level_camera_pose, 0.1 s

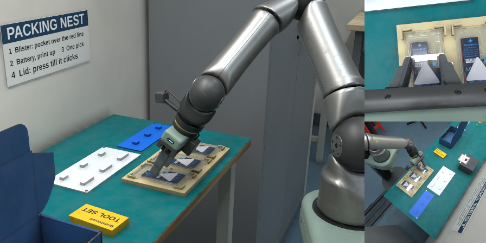R -46 489 1048, -45 87 22, 44 0 90, 44. Camera 527, 0 34 94, 100 -1 0
R489622512455587522544500590044

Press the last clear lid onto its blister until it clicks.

R489624512455586522544500590044
